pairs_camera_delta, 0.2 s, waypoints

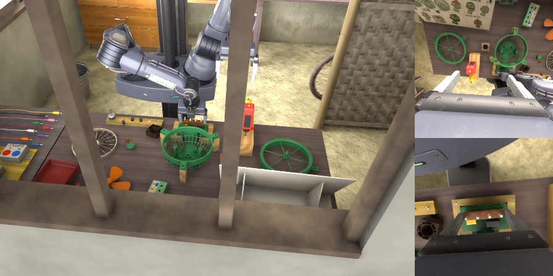R -63 -78 1575, 1 53 85, 99 8 -6, 95. L 98 -215 1238, -2 73 68, -99 -8 6, 110. Base. Camera 1085, 1 -73 -68

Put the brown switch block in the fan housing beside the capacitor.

R: position x=+0 y=+3 z=+4 grip=-8 | L: position x=+0 y=+0 z=+0 rotation rx=-0.1 ry=+0.0 rz=+0.0
